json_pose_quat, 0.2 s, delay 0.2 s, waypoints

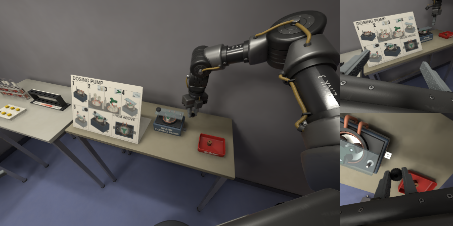R 569 -248 992, 0 0 -100, 11 -99 0, 24. L 447 468 1083, 63 -76 -15, -76 -56 -34, 110. Head -14 44. Camera 130 -20 1467, 70 -17 -70, -24 -97 0
{"right": {"position": [0.569, -0.248, 0.992], "rotation": [0.001, 0.998, 0.057, 0.000], "gripper": 0.024}, "left": {"position": [0.447, 0.468, 1.083], "rotation": [0.171, 0.621, -0.437, 0.628], "gripper": 0.110}, "head": [-0.243, 0.769]}

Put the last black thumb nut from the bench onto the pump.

{"right": {"position": [0.576, -0.234, 1.010], "rotation": [0.001, 0.976, 0.216, 0.000], "gripper": 0.013}, "left": {"position": [0.447, 0.467, 1.083], "rotation": [0.167, 0.624, -0.433, 0.629]}, "head": [-0.240, 0.769]}
